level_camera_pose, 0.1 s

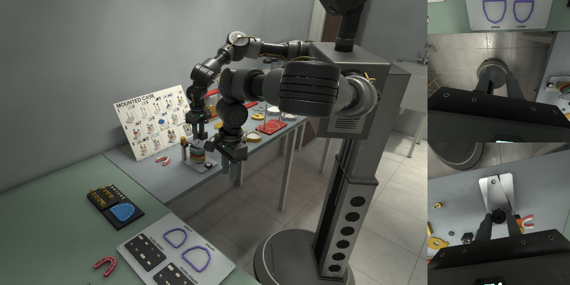R -71 596 1109, 0 100 -1, -66 0 -75, 29. L 48 505 686, 0 100 0, -52 0 86, 32. Base. Camera 755, 0 50 87, 100 0 0
R482649527500600499434500425029 L512626421500600500448500586032 B500500500

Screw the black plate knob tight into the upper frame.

R482652527500600499434500425000
